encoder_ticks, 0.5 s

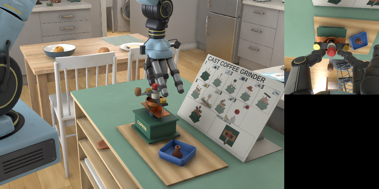R joints -25 34 -15 105 12 42 106, 689 151 1004, 0 -1 -100, -21 -98 1, 35, tips 0 -30 176, 30 122 159, 0 28 178, -30 118 163. Torso joints 565. Camera -69 -703 1445, 58 71 -39, 78 -63 0
1762,2438,1877,3246,2184,2528,3251,35,0,-30,176,30,122,159,0,28,178,-30,118,163,565

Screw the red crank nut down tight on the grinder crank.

1886,2429,2038,3244,2053,2523,2709,36,0,-31,176,30,124,157,0,28,178,-30,125,157,565
